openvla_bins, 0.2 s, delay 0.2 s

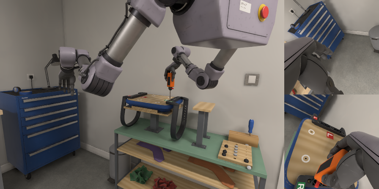R 211 -113 1177, -1 99 16, -60 -13 79, 35, tips 15 22 124, 23 72 125, 5 72 125, -13 72 122, -32 66 109. L -397 -13 868, -2 99 17, 48 16 -86, 96, tips 15 12 123, 26 -105 124, 5 -106 125, -16 -106 122, -40 -102 103. Base. Camera 1263, 2 -99 -17

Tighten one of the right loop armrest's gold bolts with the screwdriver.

128 132 129 128 128 128 54 128 128 128 128 128 128 128 128 128 128 128 128 128 128 128 128 128 128 128 128 128 255 128 128 128 128 128 128 128 128 128 128 128 128 128 128 128 128 128 128
